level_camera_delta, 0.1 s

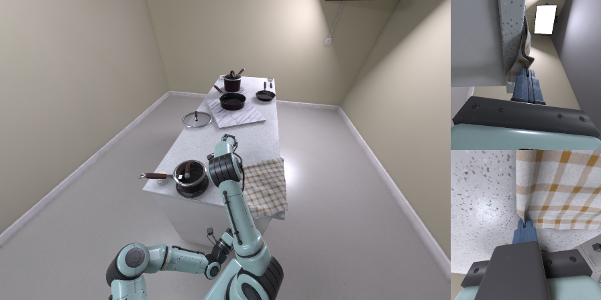R -23 704 539, -18 98 -12, 54 0 -84, 3. L 78 714 281, 62 -16 77, -3 -98 -18, 3. Camera 1624, 0 69 72, 100 0 0

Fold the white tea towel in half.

R495500517500500500502 L495499516489497501503
